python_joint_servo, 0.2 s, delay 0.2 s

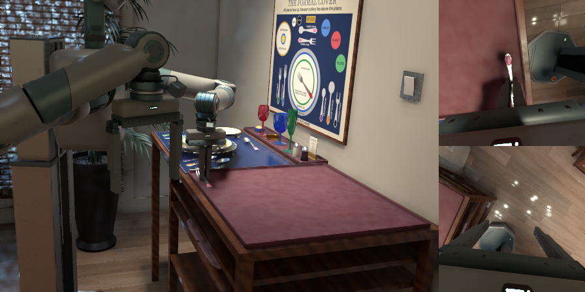R joints 108 105 -78 130 -74 115 -102, 274 -551 221, 0 0 -100, -77 -64 0, 128. L joints 78 26 -89 132 78 -94 32, 400 63 21, 0 0 -100, -96 -27 0, 6. Torso joints 655. Base. Camera 380 -1439 532, 4 97 -26, 100 -3 4
right.servo_j([1.888, 1.837, -1.370, 2.266, -1.296, 2.008, -1.785])
right.gripper.move(0.128)
left.servo_j([1.354, 0.450, -1.562, 2.312, 1.367, -1.638, 0.555])
left.gripper.move(0.006)
torso.move(0.655)
base.move(0.000, 0.000, 0.000)

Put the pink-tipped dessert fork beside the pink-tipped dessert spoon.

left.servo_j([1.380, 0.459, -1.537, 2.322, 1.408, -1.648, 0.564])
left.gripper.move(0.000)
